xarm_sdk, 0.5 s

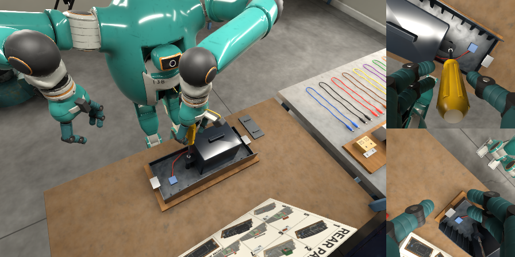R 337 -316 295, 0 0 -100, -70 72 0, 40, tips 0 -29 145, 12 28 147, -12 28 146. L 456 -66 270, 2 0 -100, 41 -91 1, 38, tips 0 28 145, 12 -27 146, -12 -27 146. Base. Camera 704 -227 742, -46 31 -83, 47 88 6
right.set_servo_cartesian([336.9, -315.8, 295.1, 180.0, -0.2, -136.0])
right.set_gripper_position(272)
right.move_thumb(0.0, -29.4, 145.1)
right.move_index(11.5, 28.1, 146.7)
right.move_middle(-11.5, 28.0, 146.5)
left.set_servo_cartesian([455.7, -66.4, 269.7, 179.4, -0.8, 24.2])
left.set_gripper_position(259)
left.move_thumb(0.0, 28.4, 145.2)
left.move_index(11.5, -27.0, 146.5)
left.move_middle(-11.5, -27.1, 146.5)
base.move(0.0, 0.0, 0.0)

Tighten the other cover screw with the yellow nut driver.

right.set_servo_cartesian([337.1, -315.9, 295.1, 180.0, -0.2, -136.0])
right.set_gripper_position(271)
right.move_thumb(0.0, -29.5, 145.1)
right.move_index(11.5, 27.6, 146.6)
right.move_middle(-11.5, 28.4, 146.4)
left.set_servo_cartesian([453.5, -64.8, 269.4, 179.3, 0.2, 90.7])
left.set_gripper_position(260)
left.move_thumb(0.0, 28.0, 145.3)
left.move_index(11.5, -27.2, 146.6)
left.move_middle(-11.5, -27.1, 146.2)
base.move(0.0, -0.1, 0.0)
